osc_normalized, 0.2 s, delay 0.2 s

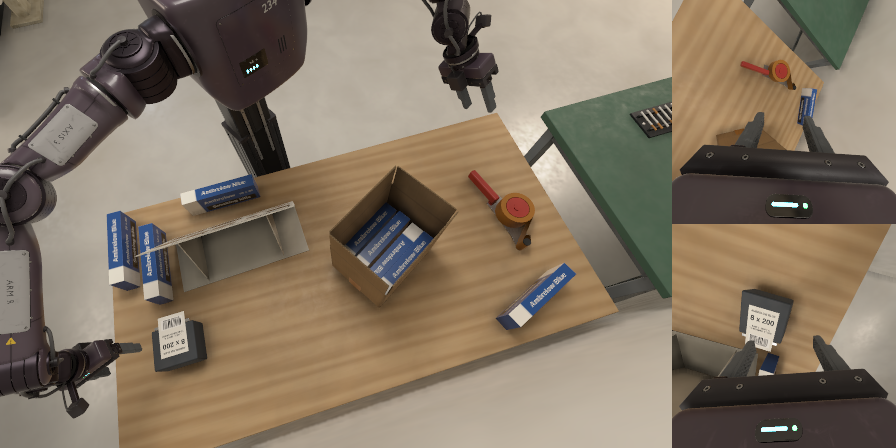R 314 -705 203, 1 16 -99, -13 -98 -16, 83. L 512 298 443, 54 20 -82, 84 -5 54, 56. Base. Camera 696 -317 1069, -29 25 -92, 69 72 -3

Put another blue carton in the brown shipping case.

[-0.005, 0.011, 0.007, 0.000, 0.000, 0.000, -0.51, -0.003, 0.010, -0.001, 0.000, 0.000, 0.000, -0.01, -0.050, 0.333, -0.143]
